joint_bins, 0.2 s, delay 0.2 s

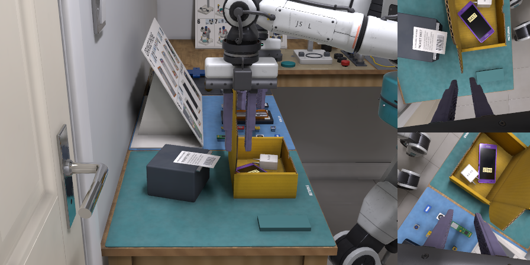R joints 103 49 -96 107 -80 81 -41, 463 -176 906, 9 16 -98, 98 14 11, 46. L joints 99 7 -87 40 92 -99 -74, 616 115 943, 0 0 -100, -96 30 0, 26. Torso joints 279. Base. Camera 966 962 1355, -28 -88 -39, -95 30 0

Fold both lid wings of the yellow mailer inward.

125 129 132 108 137 125 141 92 128 128 128 128 128 128 128 52 128 128 128 128
